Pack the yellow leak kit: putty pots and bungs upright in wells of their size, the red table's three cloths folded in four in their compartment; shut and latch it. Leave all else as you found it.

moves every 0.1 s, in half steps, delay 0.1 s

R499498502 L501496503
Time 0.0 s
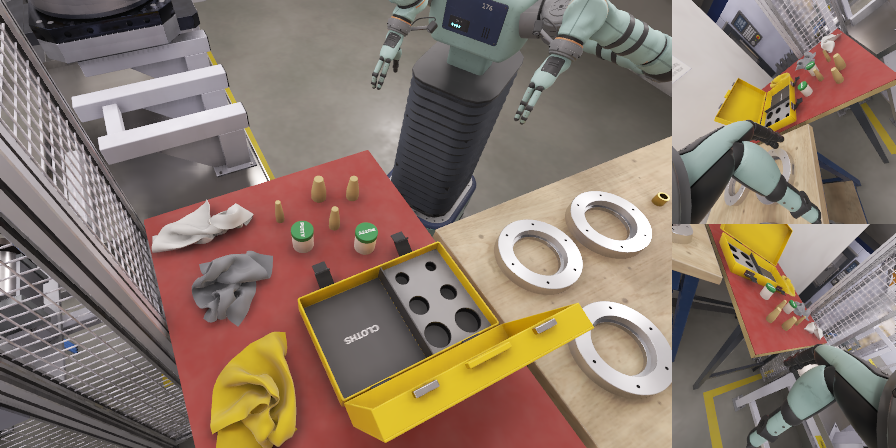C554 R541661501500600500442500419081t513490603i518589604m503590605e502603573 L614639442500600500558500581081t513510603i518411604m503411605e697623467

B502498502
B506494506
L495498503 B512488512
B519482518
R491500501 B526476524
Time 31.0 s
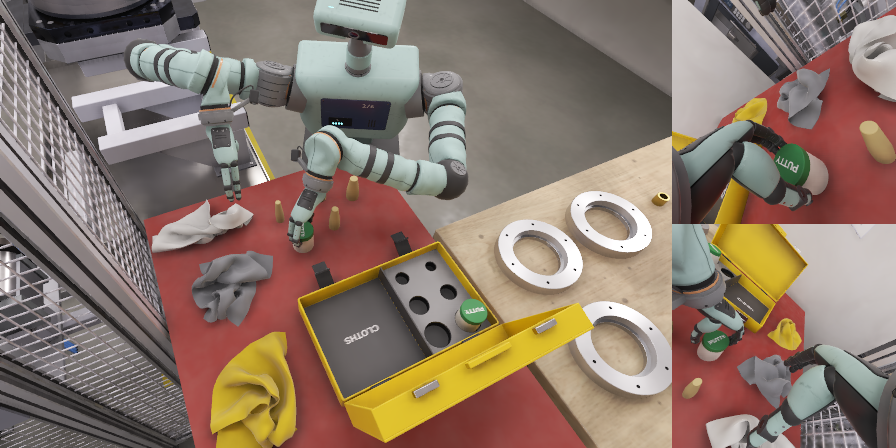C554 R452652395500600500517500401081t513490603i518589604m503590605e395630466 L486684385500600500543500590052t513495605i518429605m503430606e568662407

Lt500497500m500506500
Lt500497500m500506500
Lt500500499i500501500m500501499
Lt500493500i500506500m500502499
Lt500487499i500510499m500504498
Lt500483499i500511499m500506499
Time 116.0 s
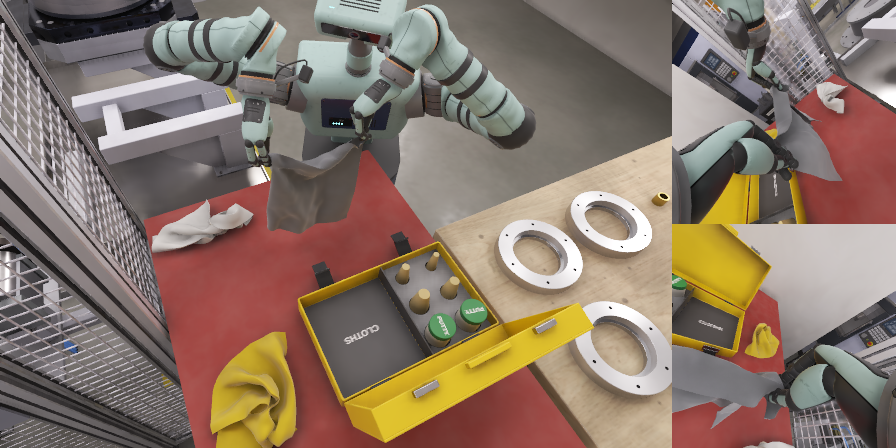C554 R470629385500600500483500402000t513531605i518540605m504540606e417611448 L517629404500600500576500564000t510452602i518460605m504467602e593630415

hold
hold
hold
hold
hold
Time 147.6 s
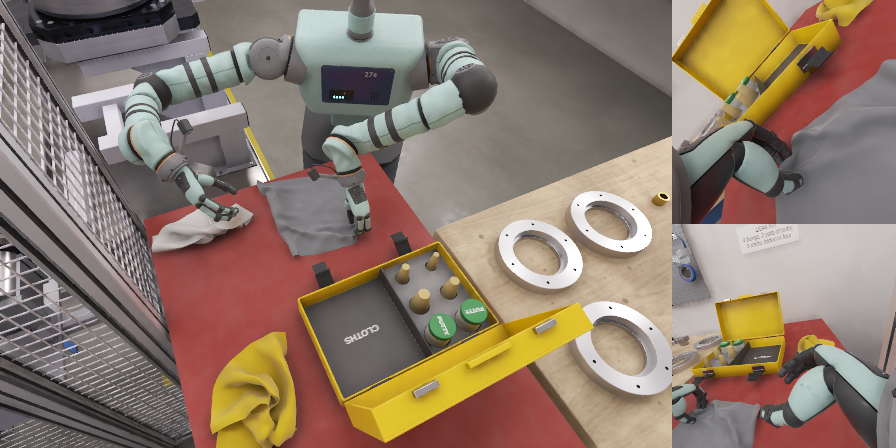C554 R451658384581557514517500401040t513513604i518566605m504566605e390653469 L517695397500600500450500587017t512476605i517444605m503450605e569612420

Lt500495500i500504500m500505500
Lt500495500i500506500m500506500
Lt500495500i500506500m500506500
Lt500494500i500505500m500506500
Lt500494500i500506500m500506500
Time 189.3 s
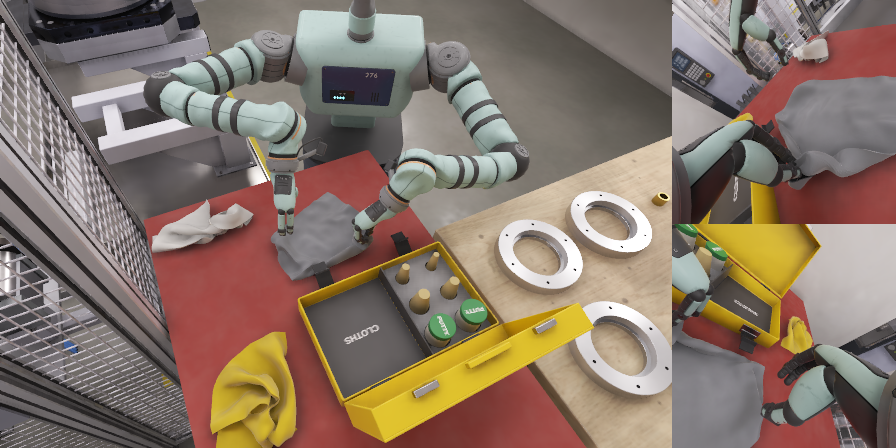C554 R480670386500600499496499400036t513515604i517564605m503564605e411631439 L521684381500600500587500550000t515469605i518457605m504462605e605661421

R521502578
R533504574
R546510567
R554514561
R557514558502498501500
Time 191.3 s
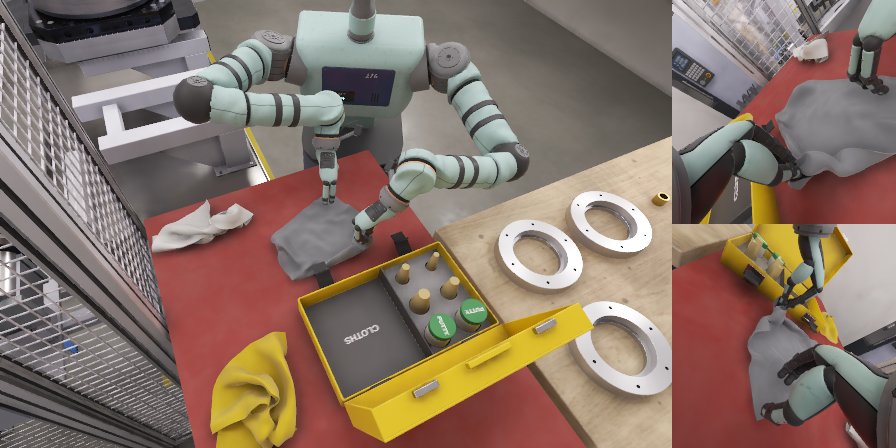C554 R501690419500600500497500400036t513515604i517564605m503564605e433625426 L521684381500600500587500550000t515469605i518457605m504462605e605661421

R497512503e500500500
R497512503
R497510503e500496500
R497510503e504496499
R497506501
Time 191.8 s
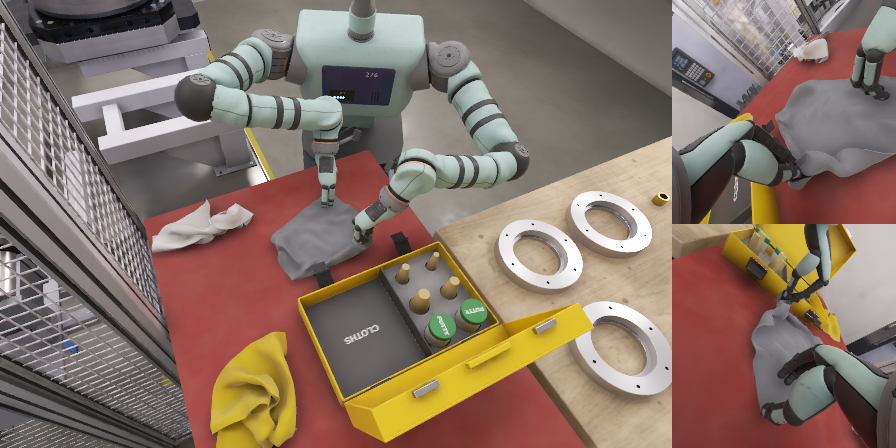C554 R501694419500600500497500400036t513515604i517564605m503564605e434625426 L521684381500600500587500550000t515469605i518457605m504462605e605661421

R499504502
R499502502
Ri501500500
hold
hold
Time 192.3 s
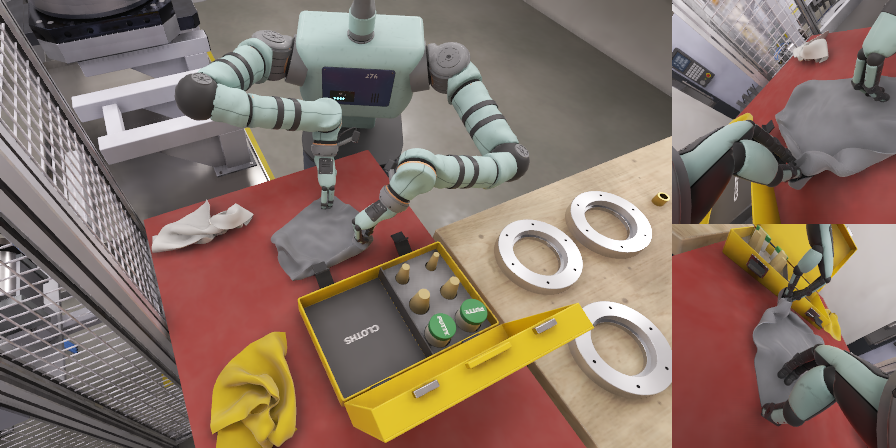C554 R501695419500600500497500400036t513515604i518564605m503564605e434625426 L521684381500600500587500550000t515469605i518457605m504462605e605661421

Rt500505500i500496500m500496500
hold
Ri500496500m500496500
Rt500504500i500496500m500496500
Rt500504500i500496500m500496500
Rt500504500i500496500m500496500
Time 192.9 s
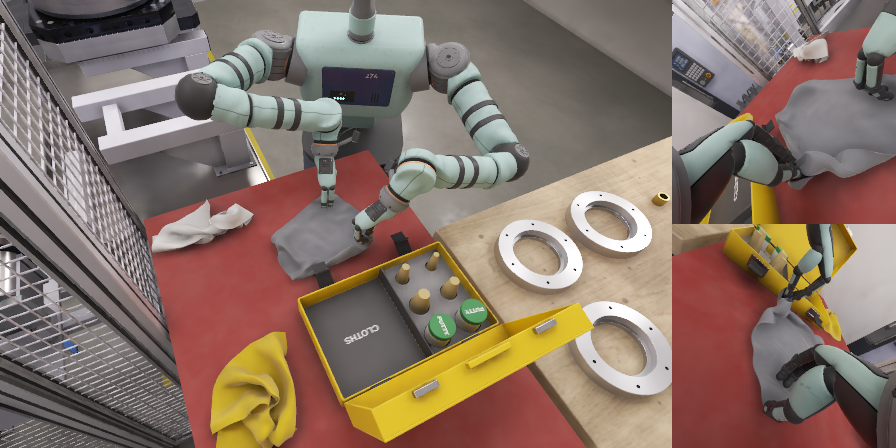C554 R501695419500600500497500400026t512519605i518558605m503558605e434625426 L521684381500600500587500550000t515469605i518457605m504462605e605661421

Rt501505500i500496500m500496500
Rt501505500i500496500m500496500
Rt501505500i500496500m500496500
Rt500505500i500496500m500496500
Rt500505500i500496500m500496500
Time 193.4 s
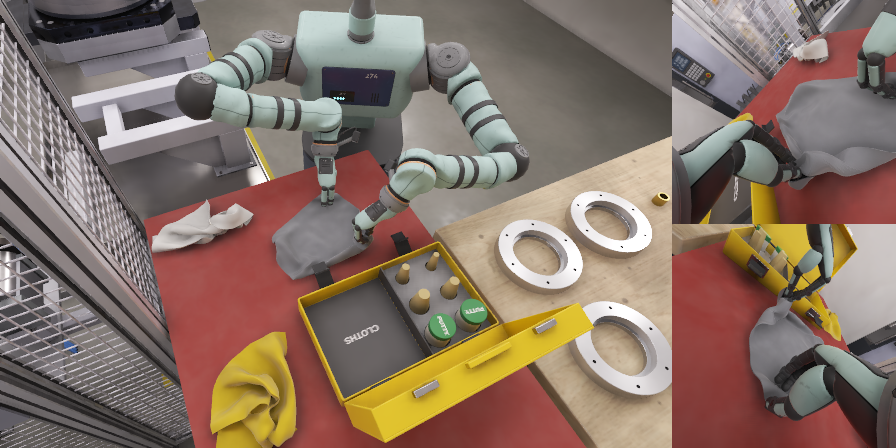C554 R501695419500600500497500400016t512524605i518553605m503552605e434625426 L521684381500600500587500550000t515469605i518457605m504462605e605661421

Rt500505500i500496500m500496500
Rt500505500i500496500m500495500
Rt501506500i500495500m500495500
Rt501506500i500495500m500495500
Rt501506500i500495500m500495500
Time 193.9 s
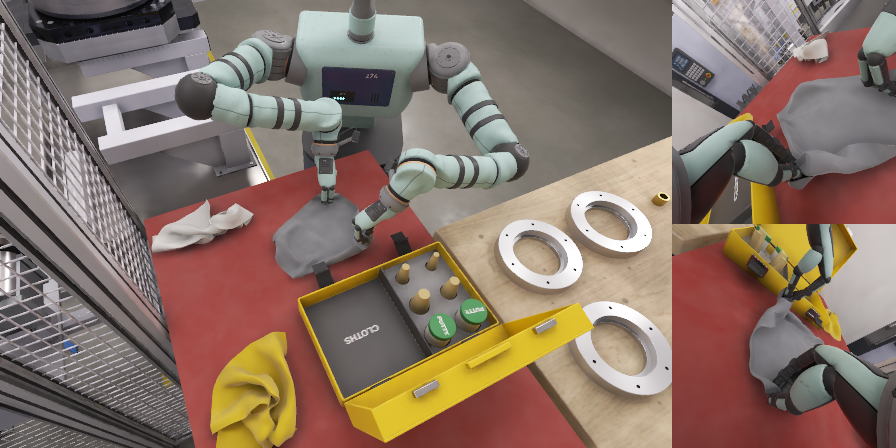C554 R501695419500600500497500400003t512530605i518547605m503546605e434625426 L521684381500600500587500550000t515469605i518457605m504462605e605661421

Rt500506500i500495500m500495500
Rt500507500i500495500m500495500
Rt500502499i500493498m500494499
Rt501509497i499494498m501497499
Rt502523492i498486494m501492496
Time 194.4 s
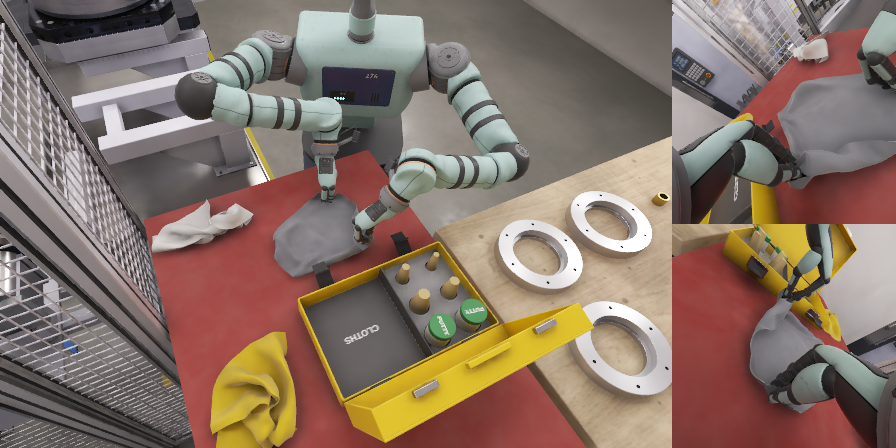C554 R501695419500600500497500400000t512531606i518543606m503542606e434625426 L521684381500600500587500550000t515469605i518457605m504462605e605661421

Rt504533487i497481491m502489494
Rt505537484i498479489m501488493 L499496502
Rt505536484m502488494
hold
hold
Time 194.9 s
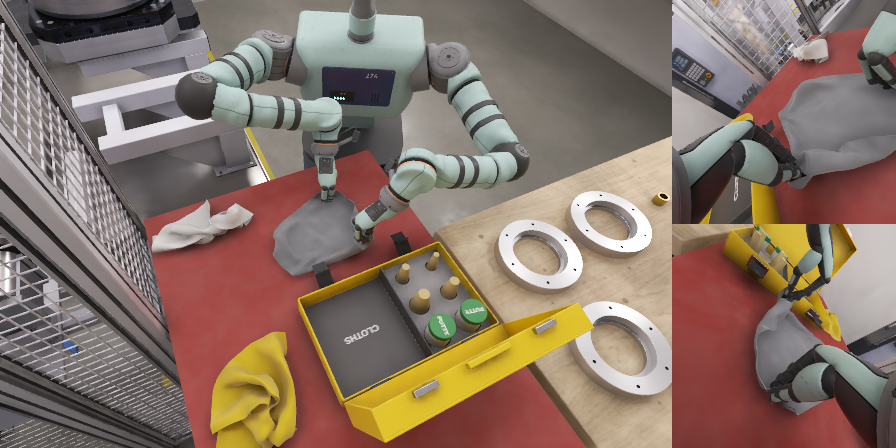C554 R501695419500600499497499400000t511534606i518543606m503542606e434624426 L521684381500600500587500550000t515469605i518457605m504462605e605661421

hold
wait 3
R496494499 L501490503500496500500
R494482498 L503482505500490500500
R491466495m501487493 L502472507500486500500
R490454493 L503466509500484500500
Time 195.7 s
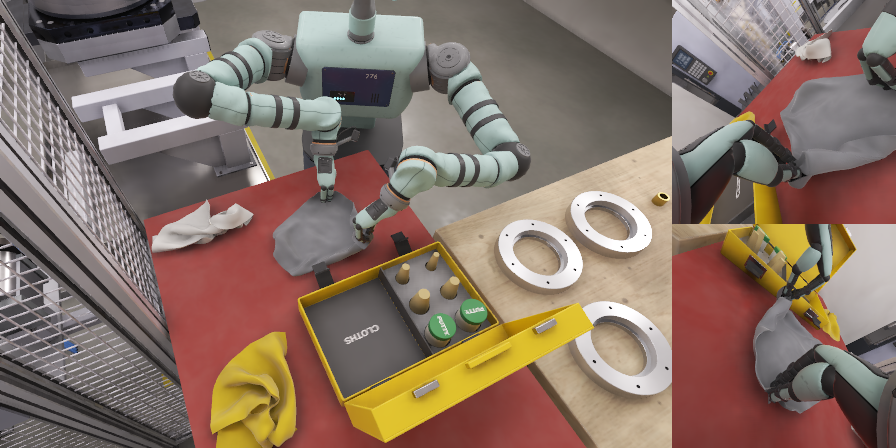C554 R500692418500600500497500400000t511534606i518543606m503542607e431622428 L521682381500600501584500554000t515469605i518457605m504462605e606658420

R487446489 L506460514498480499500
R483442486 L507456517500476500500
R478442483500498500500 L508456520500476500500
R476444478500496500500 L510456522500478500500
R476446478500496500500 L510456522500478500500
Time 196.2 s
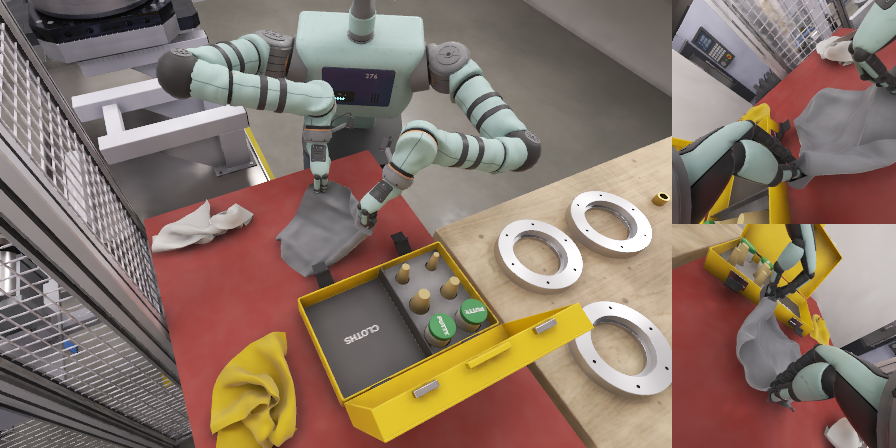C554 R495678414500600500498500400000t511534606i518543606m503542607e422615436 L523671385500600500571500570000t515469605i518457605m504462605e609648420

R476446478500496500500 L510456522500478500500
R476446478500496500500 L512456523500478500500
R476446476500496500500 L511456525500480500500
R476446476500496500500 L511456525501480498500
R476446478500496500500 L509454524501478498500
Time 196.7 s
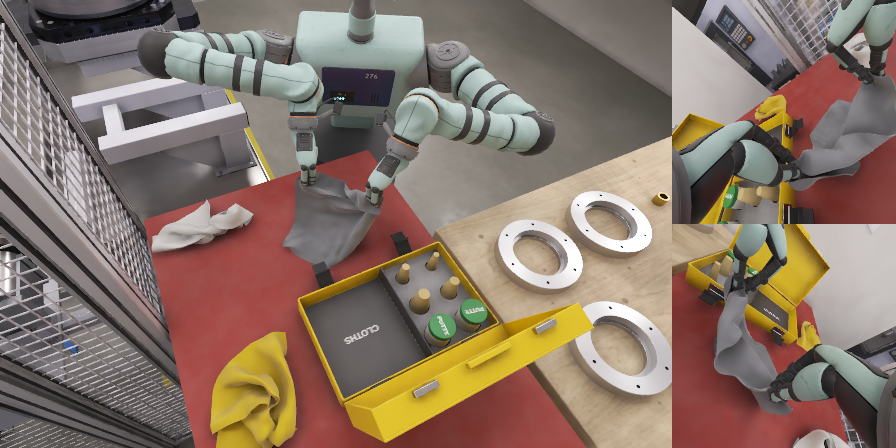C554 R488664407500600500502500400000t511534606i518543606m503542607e414610445 L526660391500600500555501583000t515469605i518457605m504462605e610635421

R476448476499496502500 L508454521500478500500e494458504
R479448474497496501500 L506454521500478500500
R484446472498496499500 L503454518500476500500
R489446469500496500500 L500452515500474500500
R491446468500496500500 L498450512500476500500
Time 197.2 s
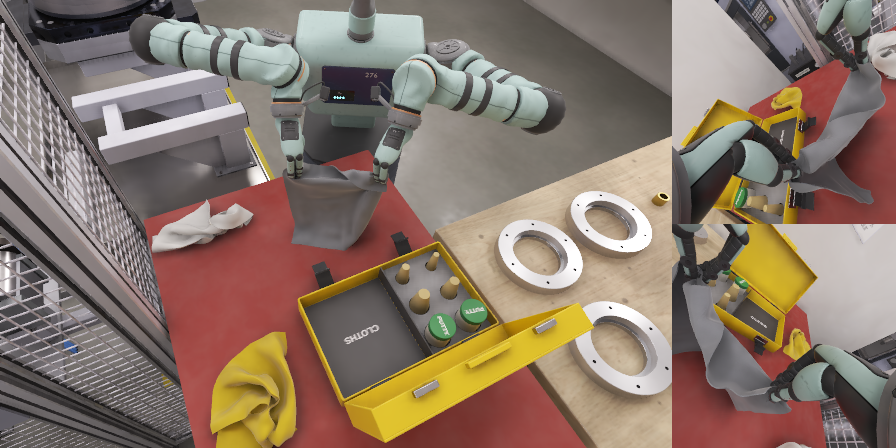C554 R483649399500600500506500400000t511534606i518543606m503542607e411607450 L528648396500600500536500593000t515469605i518457605m504462605e608621423

R492448466 L496450511500476500500
R494448467498498499500 L496452513500476500500
R493448468497496501500 L496452513500476500500
R493446468499496502500 L496450513500474500500
R493448468500496500500 L496450513500476500500
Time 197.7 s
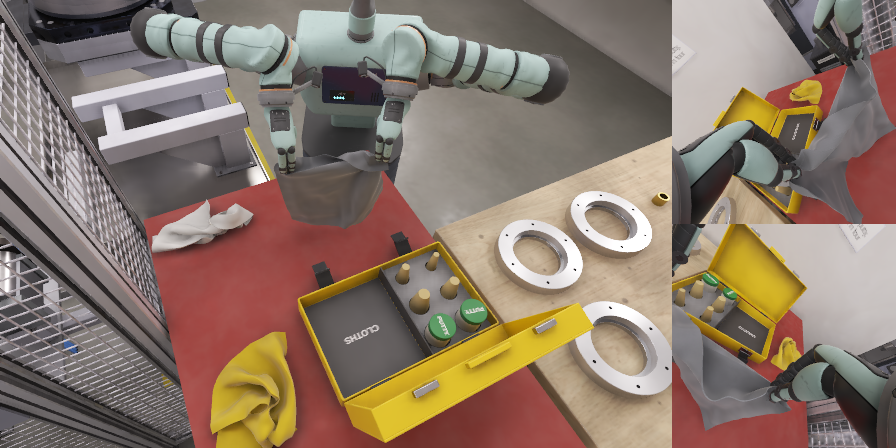C554 R480636389500600500510500400000t511534606i518543606m503542607e414603449 L526635399500600500513500599000t515469605i518457605m504462605e602605428

R494454473 L496458511500480500500
R495462477498498499500 L497466510500482500500
R497472484 L499472508500486500500
R499478489 L501478504500492500500
R499486496 L501488504500496500500
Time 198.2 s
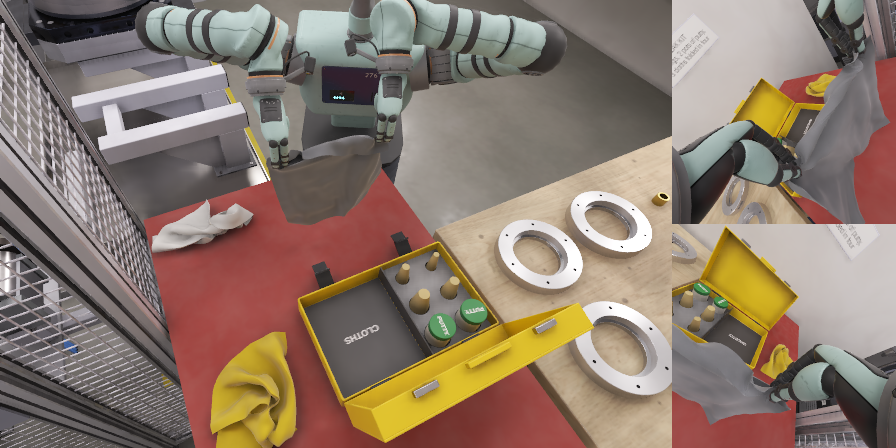C554 R479626382501600500512500401000t511534606i518543606m503542607e417601448 L525626401500600500496500600000t515469605i518457605m504462605e598596432

hold
hold
R501498503
hold
hold
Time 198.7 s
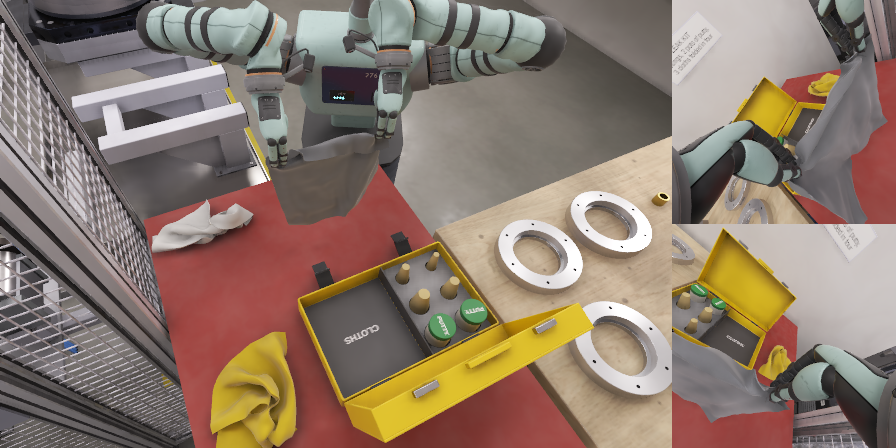C554 R479625382500600500512500401000t511534606i518543606m503542607e417601448 L525625401500600500495500600000t515469605i518457605m504462605e598596432

hold
R503498503
hold
hold
hold
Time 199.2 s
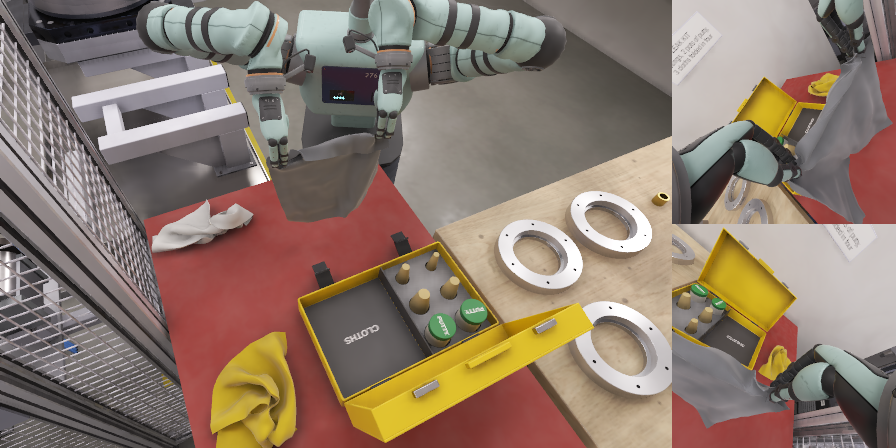C554 R479625382500600500512500401000t511534606i518543606m503542607e418601448 L525625401500600500495500600000t515469605i518457605m504462605e598596432

hold
hold
hold
hold
hold
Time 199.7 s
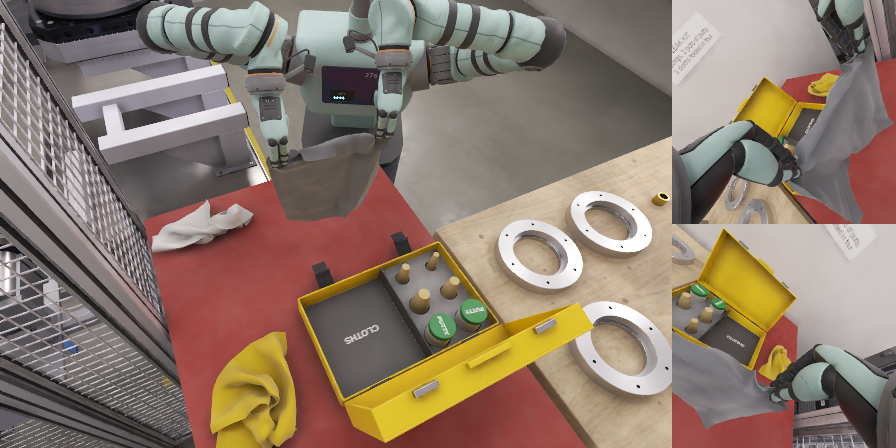C554 R479625382500600500512500401000t511534606i518543606m503542607e418601448 L525625401500600500495500600000t515469605i518457605m504462605e598596432

hold
hold
hold
hold
hold
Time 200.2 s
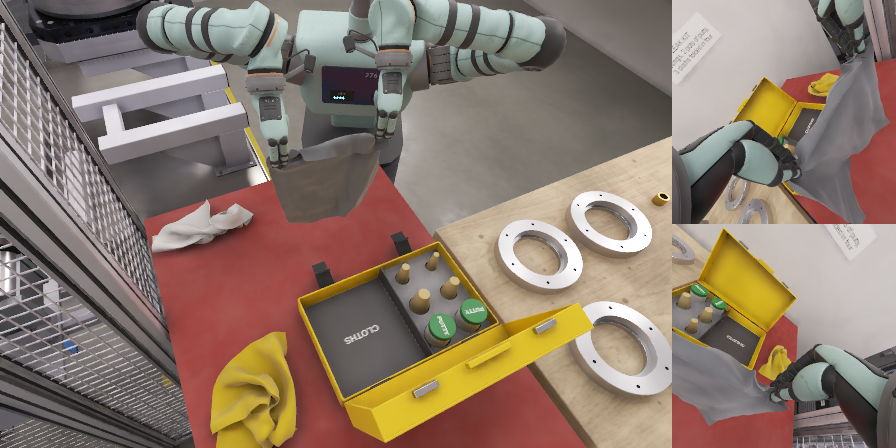C554 R479625382500600500512500401000t511534606i518543606m503542607e418601448 L525625401500600500495500600000t515469605i518457605m504462605e598596432

hold
hold
hold
hold
hold
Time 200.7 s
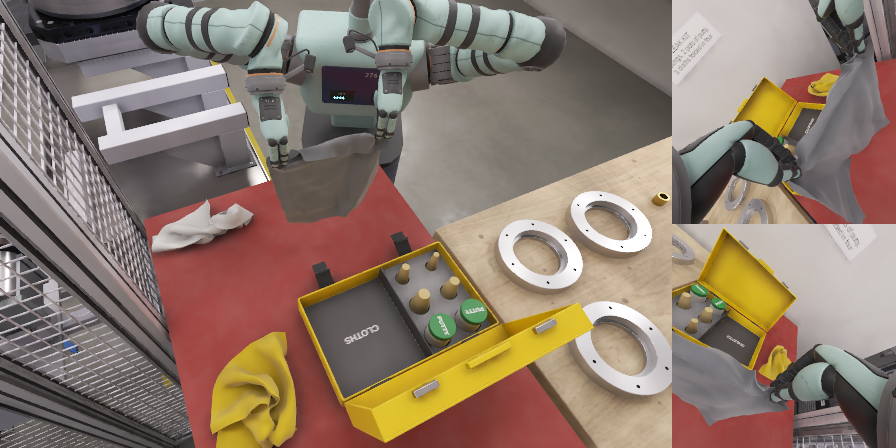C554 R479625382500600500512500401000t511534606i518543606m503542607e418601448 L525625401500600500495500600000t515469605i518457605m504462605e598596432

R497500510 L496502511e496508492
R492502518502500501500 L491508520
R486504529504502501500 L486512531500504500500
R482506538504502501500 L481516540
R480510544504502501500 L477522547500504500500
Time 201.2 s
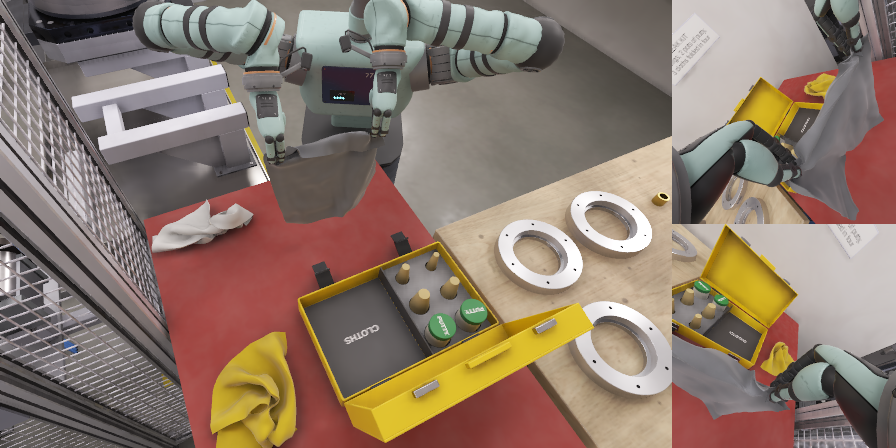C554 R476627387500600502511502401000t511534606i518543606m503542607e414601451 L522628406499600500496500600000t515469605i518457605m504462605e596595432

R479512546506504500500 L473524550500506500500
R477512547506504500500 L473524550500506500500
R477510547506504500500 L473524550500506500500
R478510548506504500500 L473524552
R478512548506504502500 L475524553500504500500e468496496
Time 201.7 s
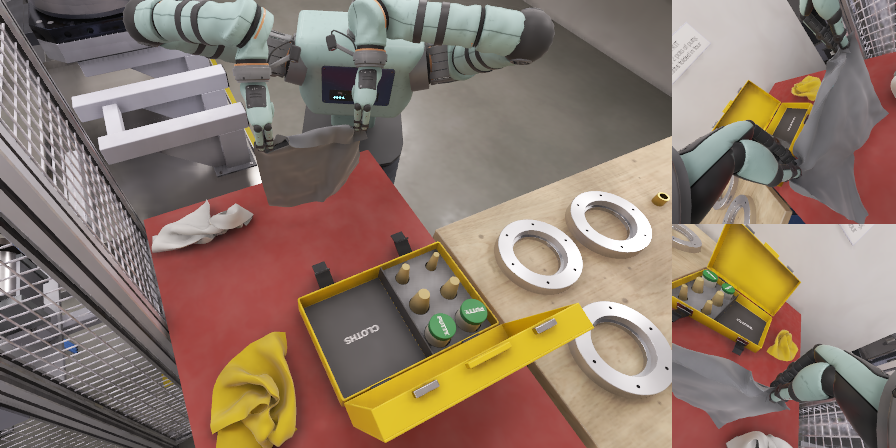C554 R470631400500600506507506400000t511534606i518543606m503542607e406603459 L514636420500600500501500600000t515469605i518457605m504462605e589592433

R478512548506504502500 L475526553502506501500
R479510546508504501500 L475526551502506501500
R479510546508504501500 L475524551500506500500
R479512546506504502500 L476524549500506500500
R480520542506504502500 L480532544
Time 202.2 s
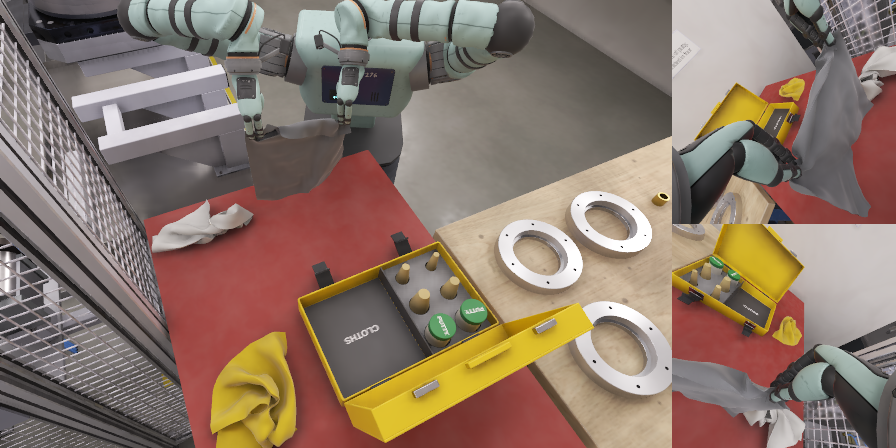C554 R463635413500599511503511401000t511534606i518543606m503542607e400606468 L507644433500600499507501600000t515469605i518457605m504462605e579589434

R486530531 L485540535502504501500
R499540510 L496546513502502501500e477526480
R510550488500500500500 L507548492502498501500e492534472
R517548472496498499500 L514544475500496500500e504532474
R520544464494496500500 L519536468500494500500e512532476
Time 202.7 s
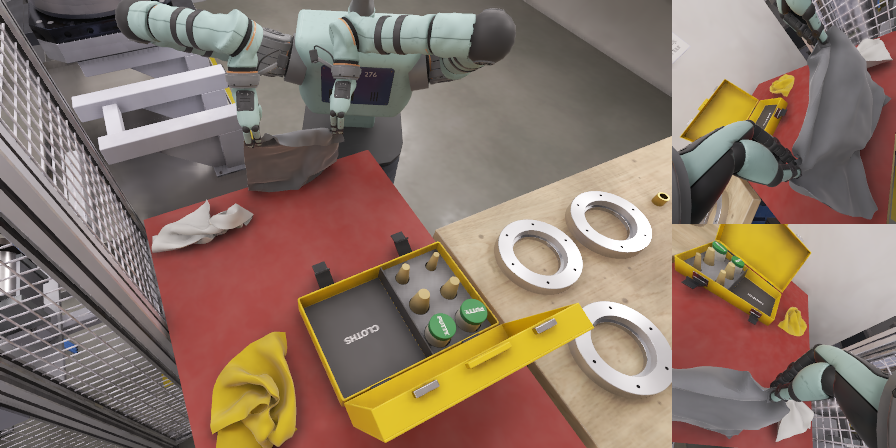C554 R463647413500599512503512401000t511534606i518543606m503542607e398609468 L506657435500600500507500600000t515469605i518457605m504462605e574594429

R520542464492496499500 L519534466500492500500
R522540465492496499500 L519532468500492500500
R520538464492496499500 L519532468498492499500
R520540462490496499500 L519532466497492501500
R522540463490496499500 L519532466499492502500
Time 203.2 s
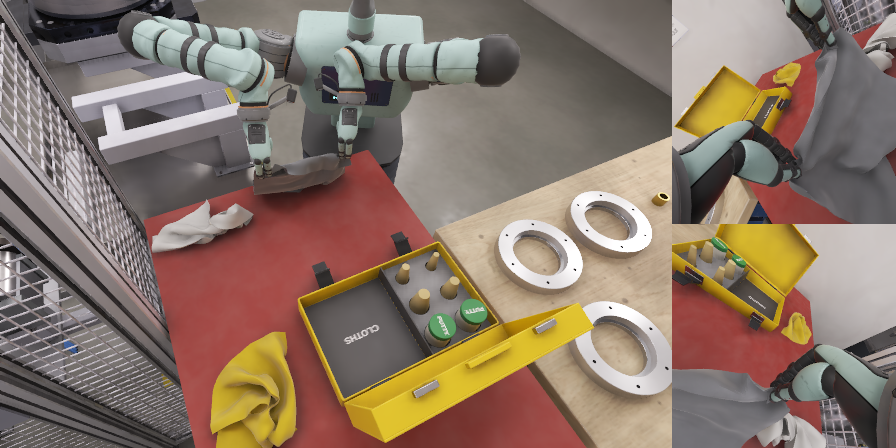C554 R468659402500600505507505400000t511534606i518543606m503542607e400613459 L510666425500600500499500600000t515469605i518457605m504462605e578602424

R523540461492496499500 L519532466500492500500
R522538459494498500500 L519528466500494500500e521538481
R522536457494498500500 L519526466498494499500e523542480
R523532455 L519522466498494499500e521534486
R523530455498498499500 L519518466500494500500
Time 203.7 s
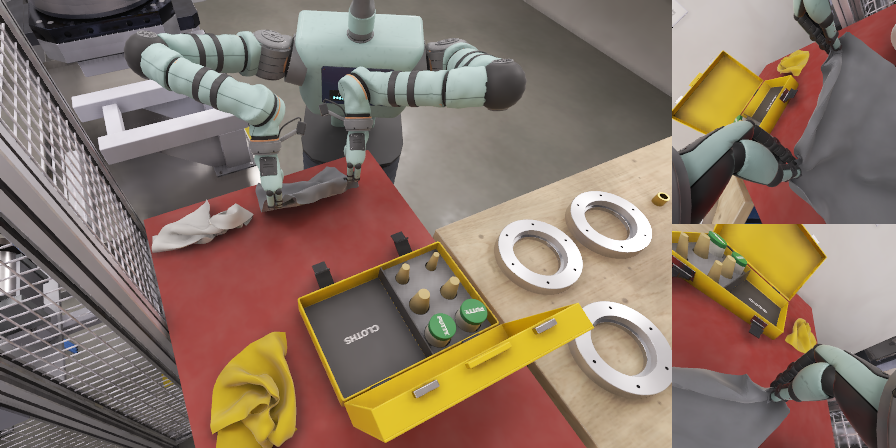C554 R473670390500600500509500400000t511534606i518543606m503542607e406619449 L515675415500600500493500600000t515469605i518457605m504462605e583611420

R525530454498496499500 L519516466500494500500
R525528454 L519516468500494500500
R521524461498498499500 L517514474
R517518468 L513512479497496501500
R514514477 L509508484
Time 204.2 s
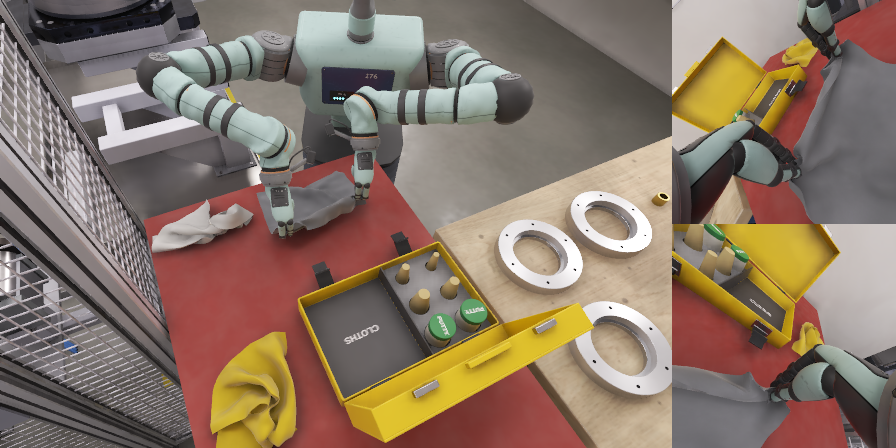C554 R479678378500600500512500401000t511534606i518543606m503542607e412624440 L519680406500600500488500599000t515469605i518457605m504462605e588617418

R509508486 L507504490
R504502493499498502500
L502498501
R501496503498500499500
R501496503
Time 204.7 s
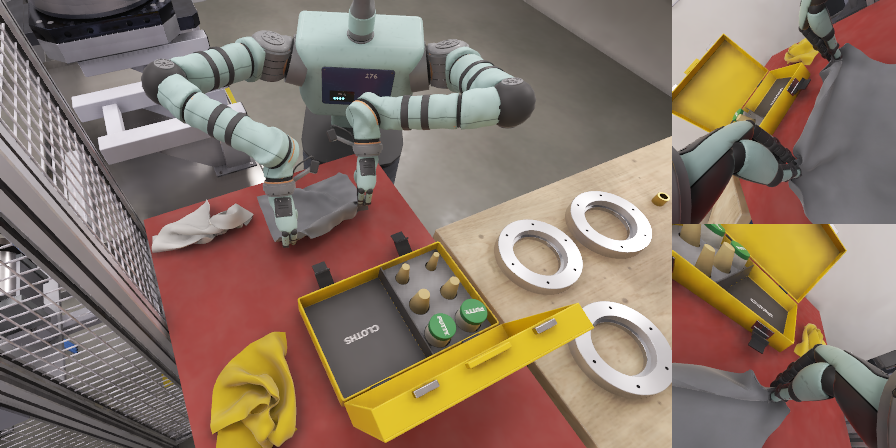C554 R480680376500600500512500401000t511534606i518543606m503542607e414625438 L520681405500600500488500599000t515469605i518457605m504462605e589618418

hold
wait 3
R502500501 L503500499
R503504497 L503504497
R506506494 L506508494
R507510492 L507512490
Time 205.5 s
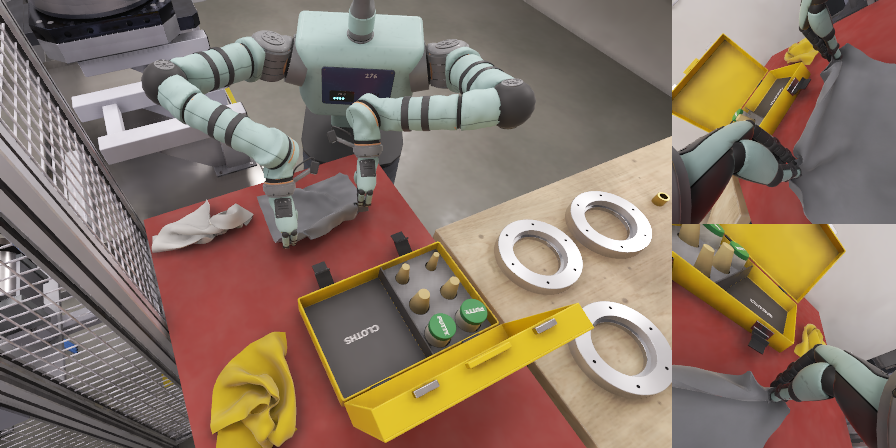C554 R481681375500600500512500401000t511534606i518543606m503542607e415626437 L520682404500600500488500599000t515469605i518457605m504462605e590620418

R507512490 L508514488
R507514490 L508514488
R506516494 L506516494
R503518499 L502518501
R498518506 L497518510
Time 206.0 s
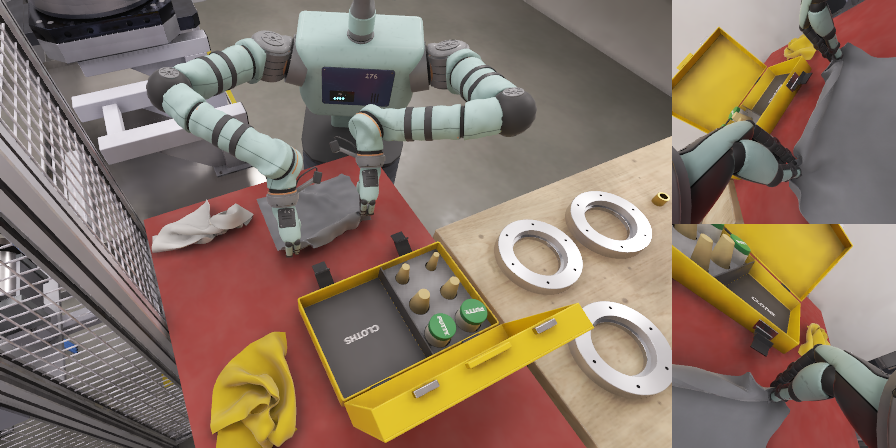C554 R482686372500600500512500401000t511534606i518543606m503542607e416629435 L522687401500600500488500599000t515469605i518457605m504462605e591624417

R496518511 L495516515
R496518513 L495516517
R496516513 L495516517
R497516510 L496514511
R499514504 L501512504e501520496
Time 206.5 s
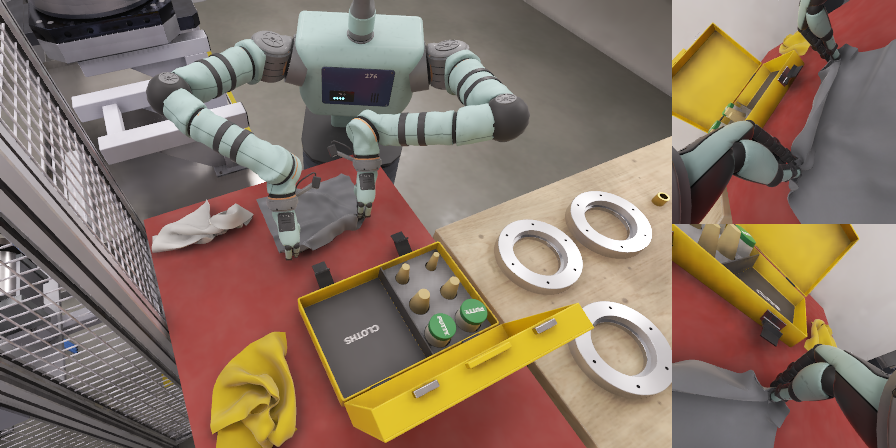C554 R481691374500600499512499401000t511534606i518543606m503542607e415631435 L520692404500600500488500599000t515469605i518457605m504462605e588626416

R503508497 L506508496
R507500492 L507502490
R506498494 L507498490
R506496496 L504498493
L503498497
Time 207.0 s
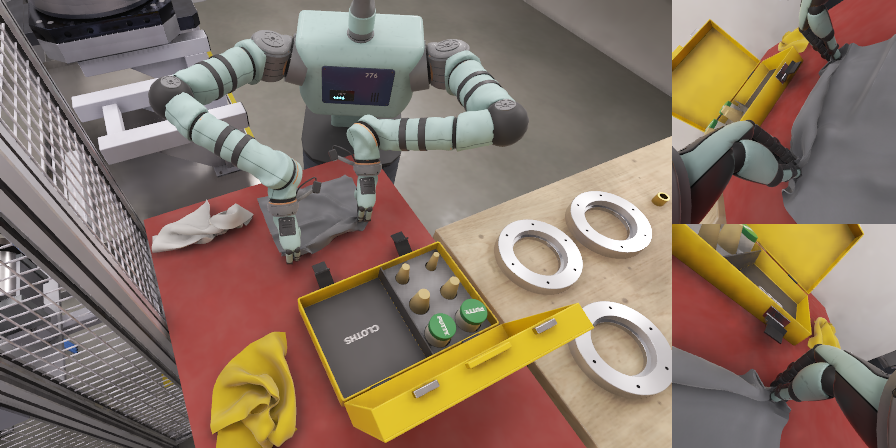C554 R482693373500600500512500401000t511534606i518543606m503542607e416632434 L522694402500600500488500599000t515469605i518457605m504462605e590629416

L502496501
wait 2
Rt505533485i497479490 Li498517491
Rt504522491i499488495m501495496 Lt500481492i499508496m500500499
Rt502499498i500506500m500510499 Lt498503498i500489500m499486501
Rt501484498i500518500m500517499 Lt497519499i500476500m499473500
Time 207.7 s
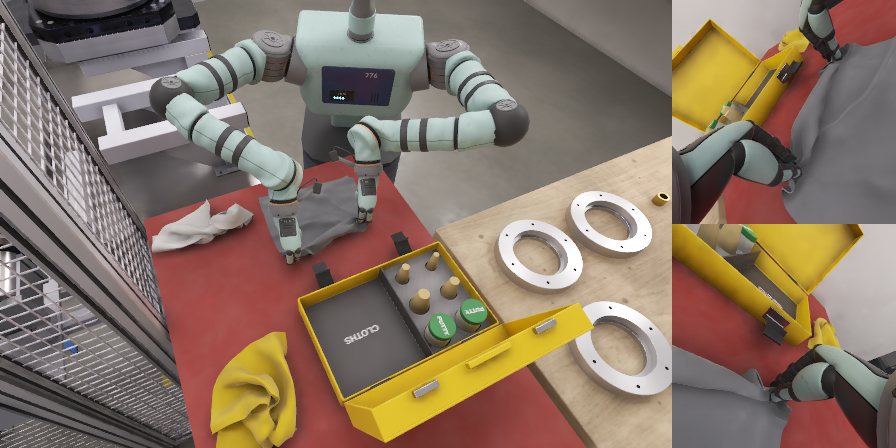C554 R482693372500600500512500401000t512534606i521542606m504543607e416632434 L522694401500600500488500599000t516469605i518456605m504460605e590629416

Rt501480499i497521500m500519499 Lt497522500i500480500m500474501
Rt501479499i498519499 Lt498520500i500483499m500484499
Rt500490499i498509499 Lt499509500i500493500m500492500
Rt500497500i499503500 Li500497500
Lm500498500
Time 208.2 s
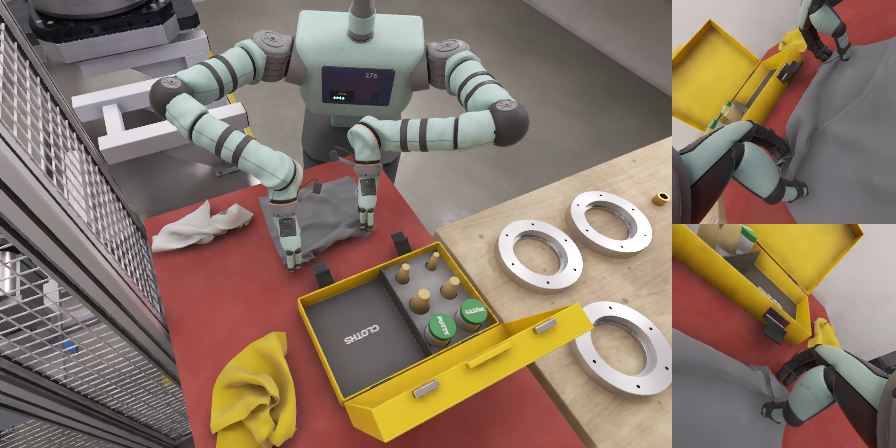C554 R482693372500600500512500401037t513514604i518564605m504563605e416632434 L522694401500600500488500599044t512489604i518432605m503434605e590629416

Lt500499500
Ri500499500
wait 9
R501484503 L501486503i500502500m500501500
R501472503 L501472503t501493499i500505499m500503499
R501456503 L501456503t500498500i500502500m500502500
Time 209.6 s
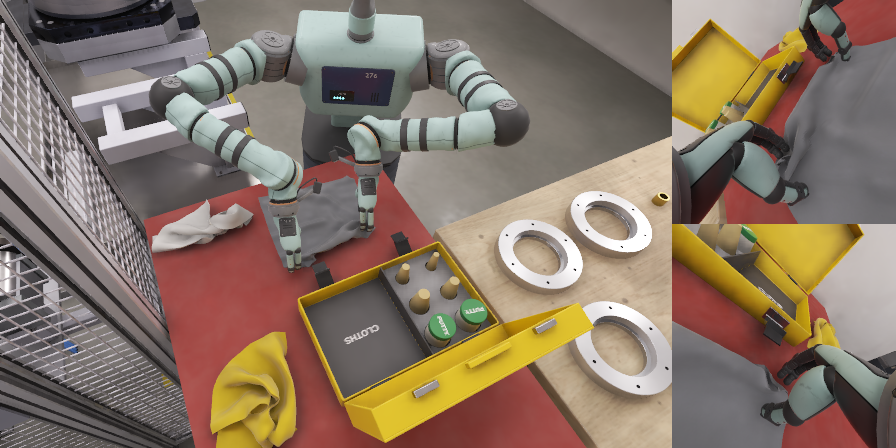C554 R482691372500600500512500401037t513515605i517564605m504564605e416631435 L522692401500600500488500599044t512489605i518433605m503433605e591627416

R501446504 L501444504t500495500i500503500m500502500
R496438511502498501500 L499438510500502500500t501487498i500509499m500505499
R491438522 L494438519500508500500t500498500i500501500m500501500
R483452539502496501500 L490454532501514498500t500502500i500499500m500501500
R474470555504496501500 L485470546501520498500
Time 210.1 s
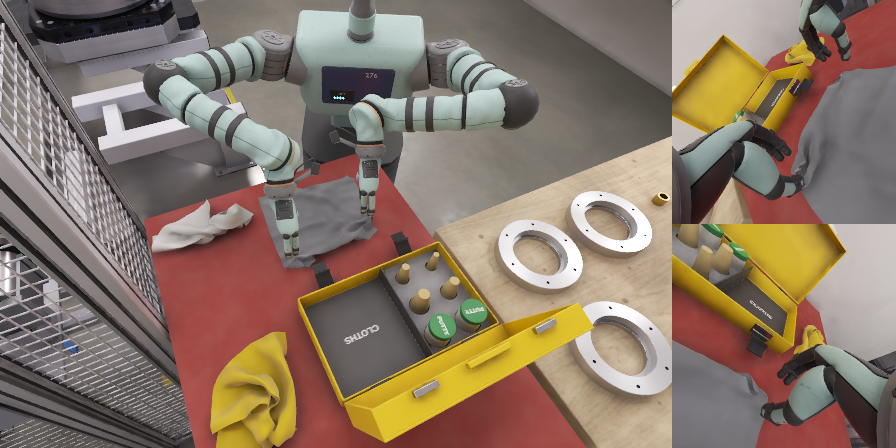C554 R480677376500600500513500401036t513515605i517564605m504564605e413623440 L521678404500600500492500600029t513479604i518439605m503437605e591616419

R470482562506496502500 L484482551500522500500e496500499
R469488564506494500500 L483488553500522500500
R471490564508494501500 L484490551500522500500
R471488564508496502500 L482488551502524501500
R471490564506496502500 L483488553502524501500
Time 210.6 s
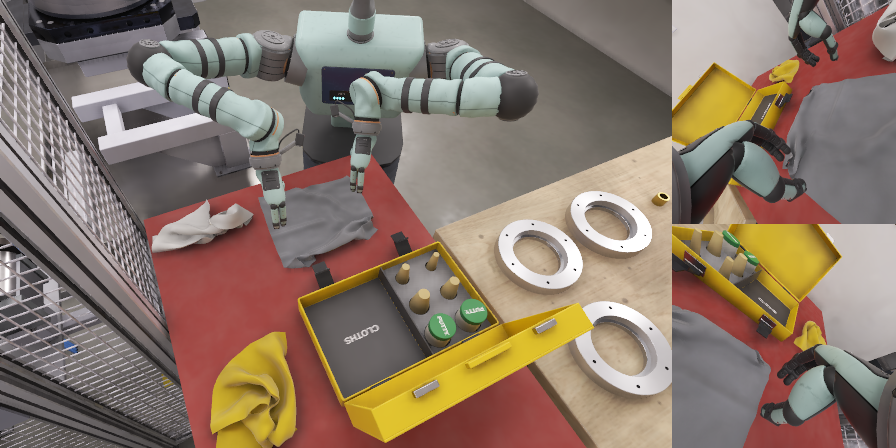C554 R472673392499600505518505402036t513515605i517564605m504564605e402620452 L516674418500600500513500599036t513484604i518436605m503436605e589614419

R472490562506494502500 L484488551500522500500
R474490555506494502500 L485490546500520500500
R479492546506496500500 L488492538502516501500
R485494535 L493494527502512501500
R490496524504498501500 L496494520500508500500
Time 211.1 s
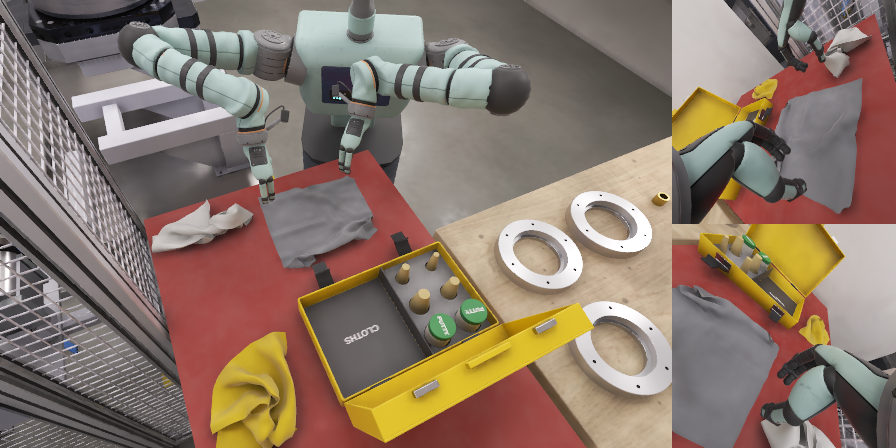C554 R464671407498600509522509403036t513515605i517564605m504564605e396619465 L511672429500600500531500595036t513484604i518436605m503436605e585612420

R498496514 L498496512500504500500
hold
hold
hold
hold
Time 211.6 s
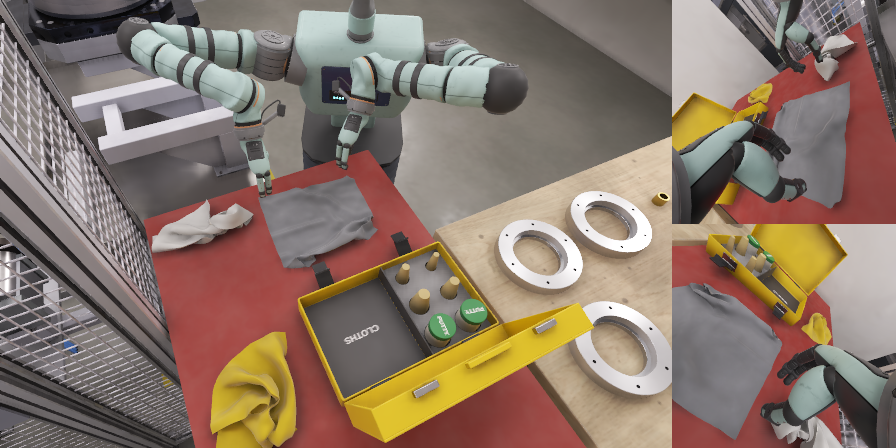C554 R463671409498599510523510403036t513515605i517564605m504564605e395618466 L511672431500600500534500594036t513484604i518436605m503436605e584612420

R503500497 L507500498500496500500e508508496
R505504491498500499500 L511502491500488500500e503510497
R509510484496500499500 L514506483500482500500e505506497
R513512479494500500500e509504478 L516510478499476502500e504498501
R512516475494500500500e510508474 L519514473500472500500
